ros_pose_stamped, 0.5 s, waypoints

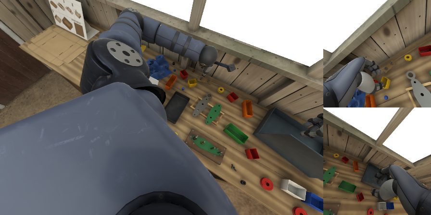R 510 -81 1230, 0 0 -100, 99 17 0, 20, tips 15 29 125, 24 64 125, 6 65 125, -10 40 66, -22 39 59. L 506 338 1048, 0 0 -100, -85 -53 0, 25, tips 15 -26 125, 24 -67 125, 7 -67 125, -10 -40 66, -22 -39 59. Base. Head 62 66. Camera 78 53 1588, 19 36 -91, 88 -47 0
right_pose: {position: {x: 0.5104, y: -0.0806, z: 1.2298}, orientation: {x: -0.645, y: -0.764, z: 0.001, w: 0.002}}
right_gripper: {position: 0.0201}
right_thumb: {thumb_x: 0.0154, thumb_y: 0.0291, thumb_z: 0.1247}
right_index: {index_x: 0.0241, index_y: 0.0639, index_z: 0.1253}
right_middle: {middle_x: 0.0063, middle_y: 0.0646, middle_z: 0.1254}
right_ring: {ring_x: -0.0095, ring_y: 0.0397, ring_z: 0.0663}
right_little: {little_x: -0.0216, little_y: 0.0393, little_z: 0.0591}
left_pose: {position: {x: 0.5060, y: 0.3378, z: 1.0482}, orientation: {x: 0.874, y: -0.486, z: 0.001, w: 0.002}}
left_gripper: {position: 0.0255}
left_thumb: {thumb_x: 0.0150, thumb_y: -0.0264, thumb_z: 0.1248}
left_index: {index_x: 0.0241, index_y: -0.0668, index_z: 0.1254}
left_middle: {middle_x: 0.0066, middle_y: -0.0670, middle_z: 0.1255}
left_ring: {ring_x: -0.0099, ring_y: -0.0399, ring_z: 0.0656}
left_little: {little_x: -0.0216, little_y: -0.0393, little_z: 0.0593}
base: {forward: 0.0000, left: 0.0000, turn_left: 0.000}
head: {pan: 1.082, tilt: 1.152}

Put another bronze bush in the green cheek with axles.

right_pose: {position: {x: 0.5105, y: -0.0806, z: 1.2297}, orientation: {x: -0.645, y: -0.764, z: 0.001, w: 0.002}}
right_gripper: {position: 0.0208}
right_thumb: {thumb_x: 0.0155, thumb_y: 0.0290, thumb_z: 0.1248}
right_index: {index_x: 0.0242, index_y: 0.0636, index_z: 0.1253}
right_middle: {middle_x: 0.0063, middle_y: 0.0646, middle_z: 0.1253}
right_ring: {ring_x: -0.0095, ring_y: 0.0397, ring_z: 0.0664}
right_little: {little_x: -0.0215, little_y: 0.0393, little_z: 0.0592}
left_pose: {position: {x: 0.4452, y: 0.4480, z: 0.9769}, orientation: {x: 0.977, y: -0.215, z: 0.000, w: 0.001}}
left_gripper: {position: 0.0256}
left_thumb: {thumb_x: 0.0151, thumb_y: -0.0257, thumb_z: 0.1247}
left_index: {index_x: 0.0241, index_y: -0.0670, index_z: 0.1254}
left_middle: {middle_x: 0.0066, middle_y: -0.0669, middle_z: 0.1255}
left_ring: {ring_x: -0.0099, ring_y: -0.0399, ring_z: 0.0658}
left_little: {little_x: -0.0214, little_y: -0.0396, little_z: 0.0590}
